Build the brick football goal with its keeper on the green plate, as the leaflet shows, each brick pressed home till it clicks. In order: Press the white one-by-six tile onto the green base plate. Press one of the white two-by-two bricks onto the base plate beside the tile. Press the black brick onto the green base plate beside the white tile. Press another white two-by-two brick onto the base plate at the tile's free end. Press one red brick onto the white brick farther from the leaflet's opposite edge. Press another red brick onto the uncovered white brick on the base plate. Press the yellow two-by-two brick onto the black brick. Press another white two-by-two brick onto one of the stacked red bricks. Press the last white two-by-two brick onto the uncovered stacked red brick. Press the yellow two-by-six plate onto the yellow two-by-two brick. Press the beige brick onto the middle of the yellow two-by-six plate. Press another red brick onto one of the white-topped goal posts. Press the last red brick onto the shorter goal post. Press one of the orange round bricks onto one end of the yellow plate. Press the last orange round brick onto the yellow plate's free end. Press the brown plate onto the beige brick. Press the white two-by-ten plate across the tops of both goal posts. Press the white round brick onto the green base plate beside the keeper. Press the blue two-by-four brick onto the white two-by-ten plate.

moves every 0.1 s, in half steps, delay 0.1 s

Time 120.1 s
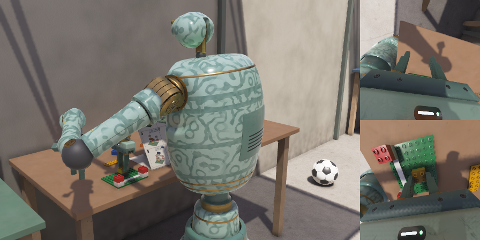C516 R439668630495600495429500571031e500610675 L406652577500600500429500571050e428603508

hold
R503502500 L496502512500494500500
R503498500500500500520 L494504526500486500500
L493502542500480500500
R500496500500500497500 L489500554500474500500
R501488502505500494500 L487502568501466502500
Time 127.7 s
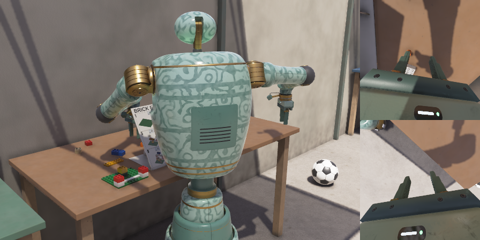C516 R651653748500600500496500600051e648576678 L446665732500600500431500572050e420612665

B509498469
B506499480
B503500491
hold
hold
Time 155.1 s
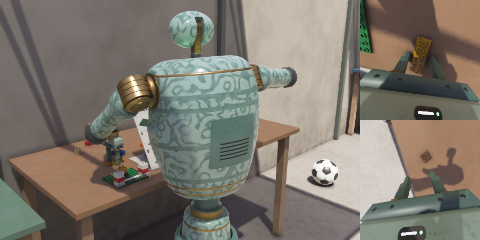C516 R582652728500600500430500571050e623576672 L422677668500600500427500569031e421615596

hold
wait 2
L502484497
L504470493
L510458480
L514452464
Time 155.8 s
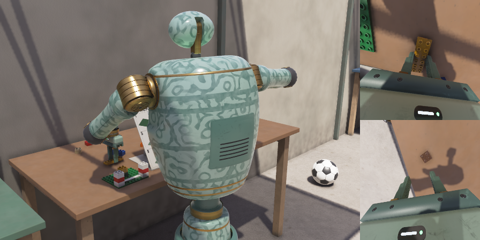C516 R582652728500600500430500571050e623576672 L423674668500600500427500569031e420615595

L521452445500502500500
L529456429
L532464419498502499500
L534472416497504498500
L534478416
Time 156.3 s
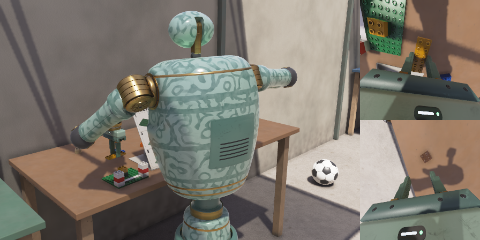C516 R582652728500600500430500571050e623576672 L430661650499600501428499570031e409614578

L534486416498502499500
L531494425498502499500
L525502438e492504458
L517512459498502499500
L509518477
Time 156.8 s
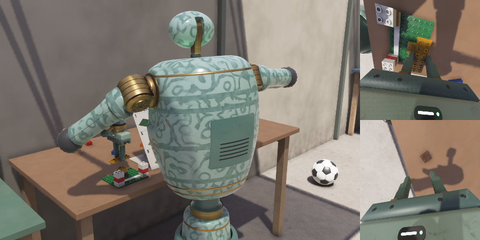C516 R582652728500600500430500571050e623576672 L437659630500600501430499571031e405614565

L503516490
L501510498
L500504500
L500502500
hold
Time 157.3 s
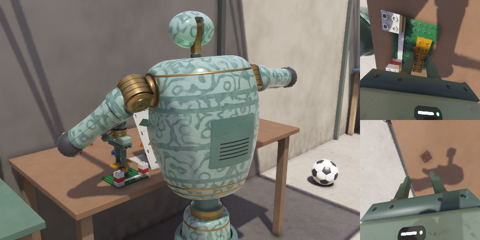C516 R582652728500600500430500571050e623576672 L438662629500600500430500572031e405615564

hold
hold
L507502497
L512504496
L509504496
L503504499
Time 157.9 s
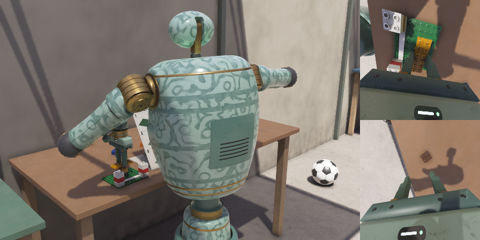C516 R582652728500600500430500571050e623576672 L439663628500600500430500572031e406616564

L500504500
L500502500
hold
hold
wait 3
L500504500
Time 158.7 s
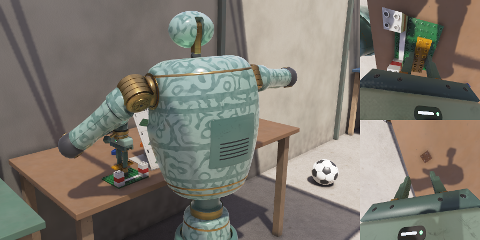C516 R582652728500600500430500571050e623576672 L440663628500600500430500572031e406616564

L500510500
L501514498
L501514498
L501514498
L501510498
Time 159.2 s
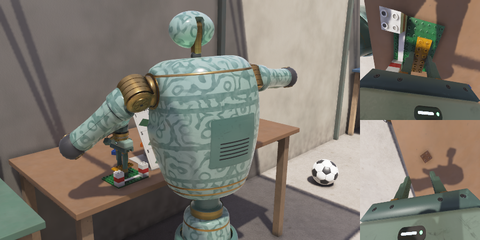C516 R582652727500600500430500571050e623576672 L440666628500600500430499572031e407617564

hold
hold
L501504498
L501498498498500499519
hold
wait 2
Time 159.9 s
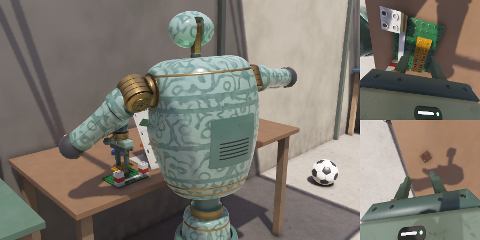C516 R582652728500600500430500571050e623576672 L440665628500600500430500572050e407617564

L500496500
L500484500
L497470498
L478462494
L453462488500502500500
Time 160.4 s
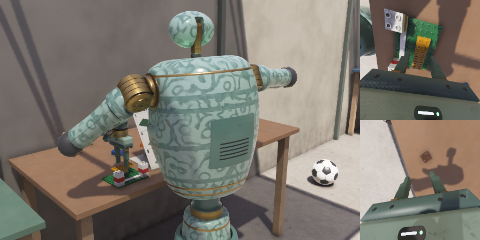C516 R582652728500600500430500571050e623576672 L438660628500600500430500572050e404614564

L430468484500504500500e475472464
L415478479500504500500e479476453
L407486477500504500500
L406492479500506500500
L406494479500506500500
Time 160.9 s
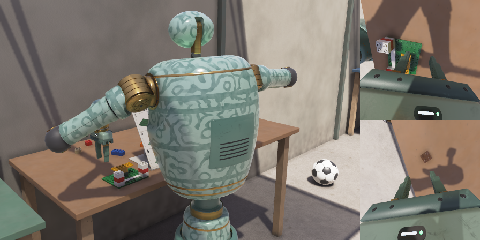C516 R582652728500600500430500571050e623576672 L417654623500600500433500574050e399607555

L404496478500504500500
L404500478500504500500
L407502477499506502500
L407504477501506503500e499496483
L406506479502504501500
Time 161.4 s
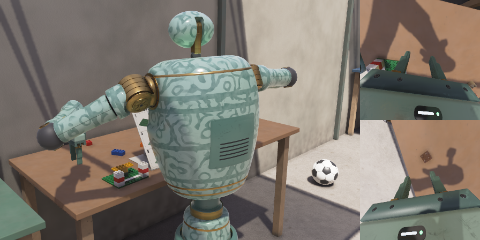C516 R582652728500600500430500571050e623576672 L388655617500600500437500578050e396602545

L404510478500504500500
L406512479499506502500
L407516480501506503500
L410520479502504501500
L426526484500504500500
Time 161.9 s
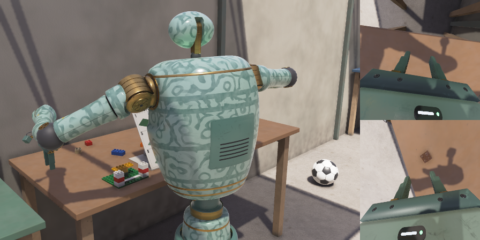C516 R582652728500600500430500571050e623576672 L362659611501600500441500581050e396602547

L443528487
L466526494
L485522498
L496512500501502503500
hold
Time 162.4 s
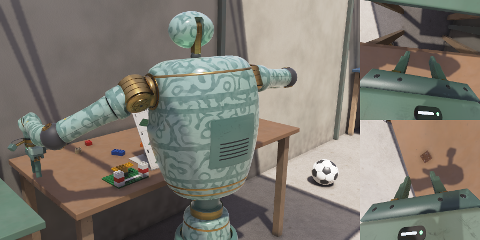C516 R582652728500600500430500571050e623576672 L353665609501600500442500582050e397604551

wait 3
L500500500
hold
hold
L502500501
B502500496
B506501488
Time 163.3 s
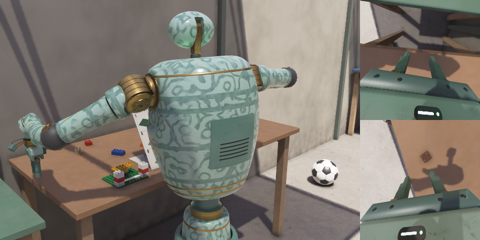C516 R582652728500600500430500572050e623576672 L353665609500600500443500582050e397604552

B511501480
L499500502 B515501473
B519501467
B522502461
B524502457
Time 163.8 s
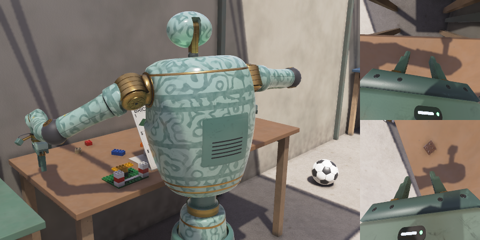C516 R591652728500600500436500577050e628576669 L354665629500600500450500586050e392604568

B525502454
B526501452
B526501451
B526502453
B524502456
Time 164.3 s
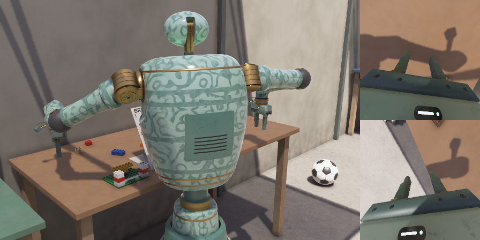C516 R610652726500600500451500587050e636576661 L359665671500600500466500594050e386604603

B522501460
B519501466
B516501472
B512501479
B507501487
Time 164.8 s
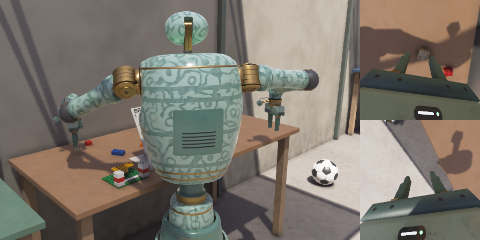C516 R626652722500600500464500593050e642576654 L369665703500600500480500598050e386604633

hold
hold
hold
hold
hold
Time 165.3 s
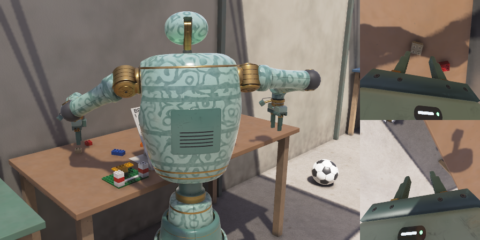C516 R628652721500600500466500594050e643576653 L371665708500600500482500598050e387604637

L497510492
L494520485500502500500
L494524485
L495526487
L497528492
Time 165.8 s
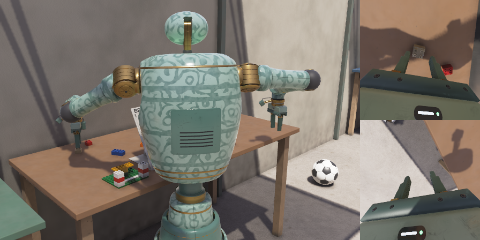C516 R628652721500600500466500594050e643576653 L370669706500600500483500598050e386605636

L498528496
L500522500
L502512500
L500504500
hold
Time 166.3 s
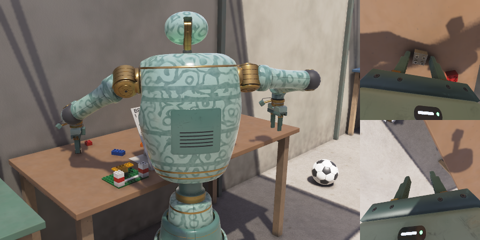C516 R628652721500600500466500594050e643576653 L370676705500600500483500598050e388607636

hold
L500500500500500500471
hold
hold
hold
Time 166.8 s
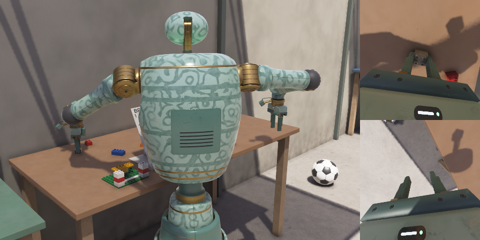C516 R628652721500600500466500594050e643576653 L370676705500600500483500598030e388608636

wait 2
L500482498
L504466500
L518454504500504500500
L535448510500508500500
L556454518500510500500
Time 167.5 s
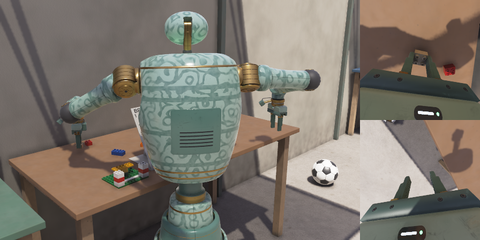C516 R628652721500600500466500594050e643576653 L372668706500600500485500599030e386605635

L576464524498514500500
L585472528498516500500
L587480528500516498500
L585486528500516498500
L585490528500516500500
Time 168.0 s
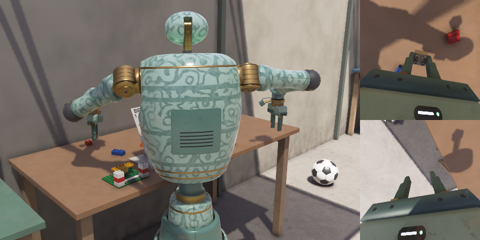C516 R628652721500600500466500594050e643576653 L396659713500600500500500600030e389606641

L587492530500516500500
L585494530500516498500
L574496524500514498500
L560496519500512500500
L543494513500508500500
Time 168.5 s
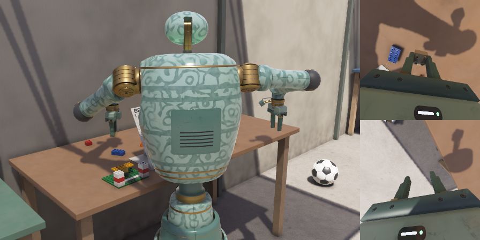C516 R628652721500600500466500594050e643576653 L416658720500600500513500599030e396608649

L527496507
L512498503500502498500
hold
hold
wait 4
L498500498
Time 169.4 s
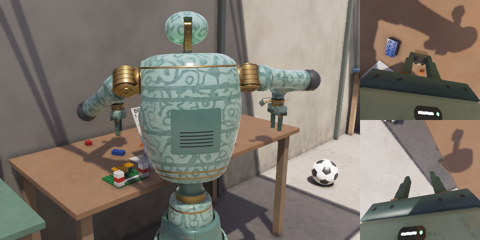C516 R628652721500600500466500594050e643576653 L421657722501600500516500599030e399608653

hold
L500498498
hold
hold
B499498504
B498495511
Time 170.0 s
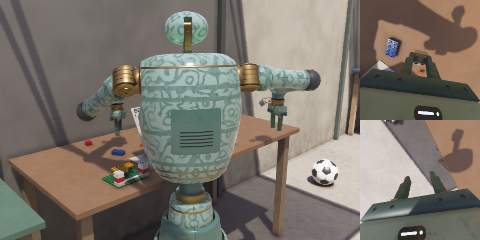C516 R628652721500600500466500594050e643576654 L421658721501600500515500599030e399608652

B497492520
B495488528
B494485536
B493482543
B492479549
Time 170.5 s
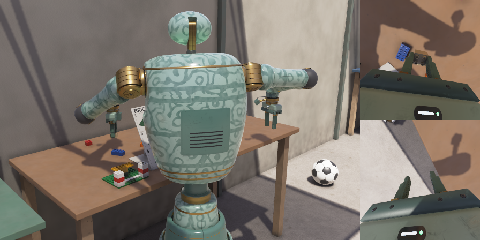C516 R620652732500600500455500589050e643576667 L415657708501600500504500600030e401608637

B491476556
B490473562
B489471567
L500498500499500502500 B489469571
B489468574
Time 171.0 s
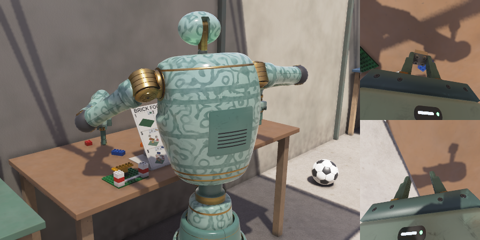C516 R603652750500600500437500578050e640576688 L408657682501600500482500598030e408608613

B488467577
B488465580
L501500498 B488465581
B488465582
B487465581
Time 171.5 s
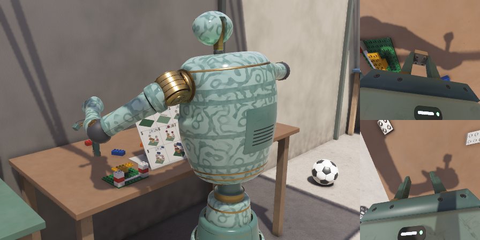C516 R571652769500600500415500552050e624576725 L409657640500600500451500587030e434608572

B487465580
B488466577
B489468574
B489470571
B490471567
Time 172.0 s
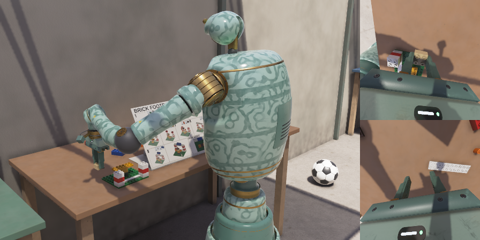C516 R541652776500600500404500528050e607576746 L419657609500600500429500571030e459608552

B490473562
B491476556
B492479549
B493482542
B494485535
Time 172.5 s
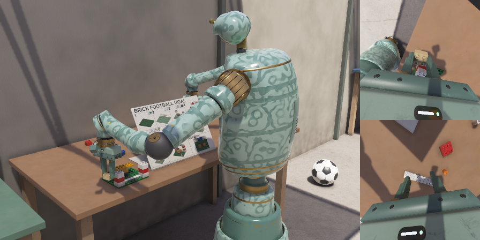C516 R517652775500600500400500506050e586576761 L434658586500600500416500554030e486608538

B496488528
B497492520
B498495511
hold
hold
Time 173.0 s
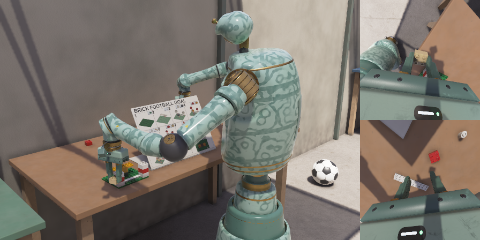C516 R508652774500600500400500498050e577576766 L440658578500600500412500547030e498608535

hold
hold
hold
L500490510500502500500
L501480522500504500500
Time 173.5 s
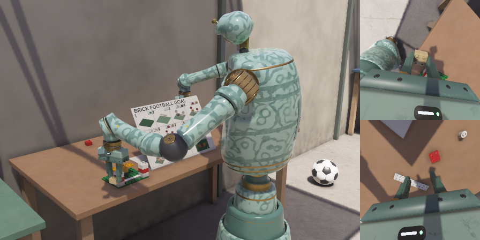C516 R508652774500600500400500498050e577576766 L440657579500600500412500548030e497608535

L501480541500506500500
L501482557500510500500
L500486574500514500500
L500488584500514500500
L500494590500514500500
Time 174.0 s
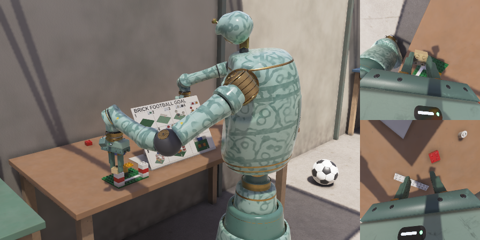C516 R508652774500600500400500498050e577576766 L440652596501600499417501556030e491607546

L500496590502516502500
L499502588502516502500
L501508586500516500500
L501512576500514502500
L501518559500510502500
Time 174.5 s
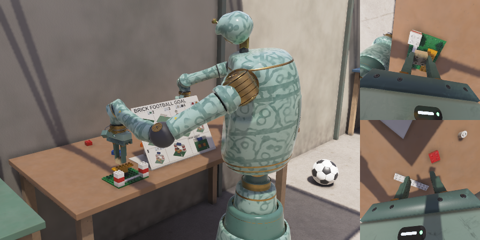C516 R508652774500600500400500498050e577576766 L440653618501600500426501567030e488607562

L502520536
L500520518502504500500
L499518506
L500512500
hold
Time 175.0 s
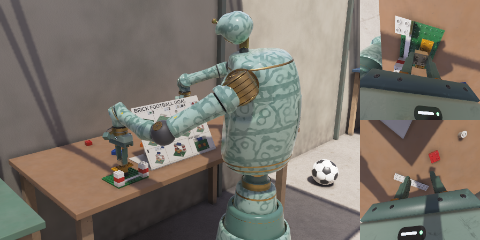C516 R508652774500600500400500498050e577576766 L440659625500600500429500570030e488608571

L502502498
L502500500
hold
hold
L501496504
L500492508
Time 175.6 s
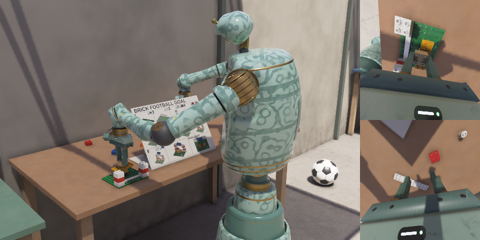C516 R508652774500600500400500499050e577576766 L440659625500600500429500570030e488608571

L499496513
L497500515500502502500
L498500511
L499500504
L500500502
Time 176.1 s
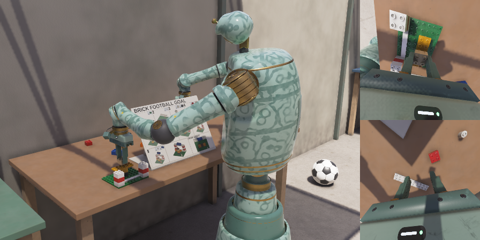C516 R508652774500600500400500498050e577576766 L439659629500600500429500571030e488607574

hold
hold
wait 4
L500506500500502500500
L498514500
L500514500
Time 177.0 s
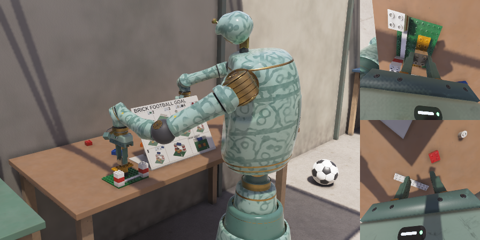C516 R508652774500600500400500498050e577576766 L439661629500600500430500571030e488608575

L500510500
L500512500
L502514500
L502514500
L502514500500500498500
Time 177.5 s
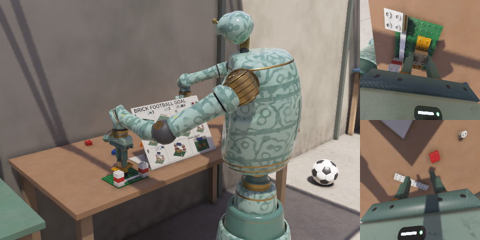C516 R508652774500600500400500498050e577576766 L439663629499600500430499571030e489608575

hold
hold
R493504497500498500500 L502504500
R485512497500494500500 L502498500500500500520
R476516495500490500500
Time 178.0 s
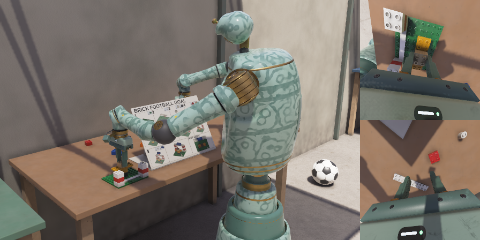C516 R506654773500600500400500496050e575577766 L439663629500600500430500571050e488608575

R470518494500488500500 L502494500
R463526492500484500500 L502482500
R461536490500484500500 L500466498
R468538493500486500500 L503448493
R479536497500490502500 L507436484
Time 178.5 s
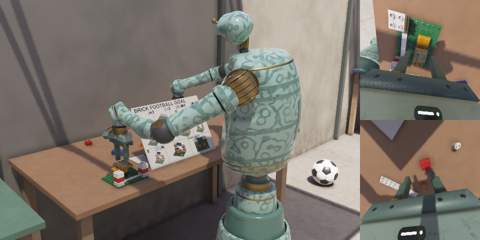C516 R497662772501600500401501483050e564583763 L439656628500600500430500571050e487606573

R489528496 L519436459
R497520497 L530446434
R500510498 L536466414e510500410
R500504500500498500500 L541484407e520504405
L542498406e528504404
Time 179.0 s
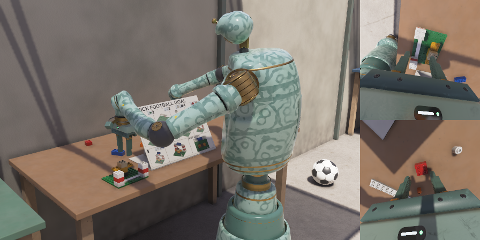C516 R495667771500600500402500481050e562586762 L446644613499600500430499571050e487605558

L542506404e536504406
L542512404
L542518404
L542522406
L539524409
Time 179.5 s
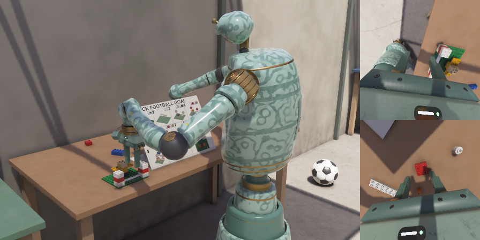C516 R495667771500600500402500480050e562586762 L458648585499600500430499571050e501606527

L534522423
L529518438e545498453
L520512454e532498470
L512508473
L505504487
